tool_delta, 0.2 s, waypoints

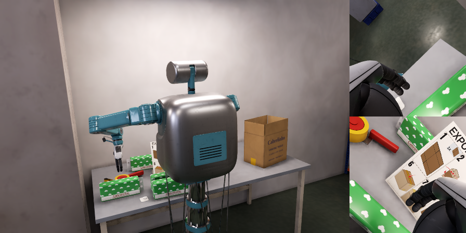R -77 619 1548, 12 94 -32, -34 34 88, 84, tips 15 -3 124, 21 96 125, 4 96 125. L -404 619 1457, -11 94 32, -32 -34 88, 84, tips 15 3 125, 21 -96 126, 4 -96 126. Base. Camera 1607, -1 21 98, 100 5 0

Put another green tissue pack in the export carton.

R500503510500500500499t500500500i500500500m500500500 L500496510500500500501t500500500i500500500m500500500 B500500500
